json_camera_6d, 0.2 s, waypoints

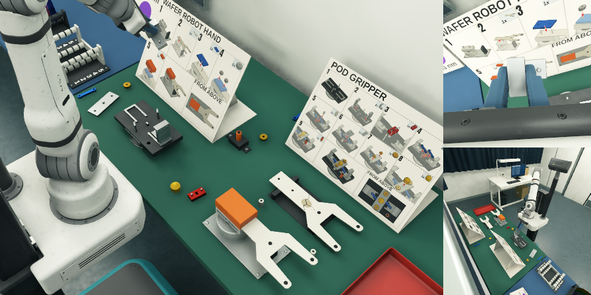R -195 -334 1334, 41 11 90, 50 80 -32, 20. Base. Camera 1142, 0 -65 -76
{"arm": {"position": [-0.195, -0.334, 1.334], "rotation": [0.761, -0.586, -0.279, 0.501, 0.803, -0.322], "gripper": 0.020}, "base": [0.000, 0.000, 0.000]}

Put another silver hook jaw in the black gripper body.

{"arm": {"position": [-0.228, -0.298, 1.358], "rotation": [0.751, -0.635, -0.183, 0.559, 0.758, -0.335], "gripper": 0.000}, "base": [0.000, 0.000, 0.000]}
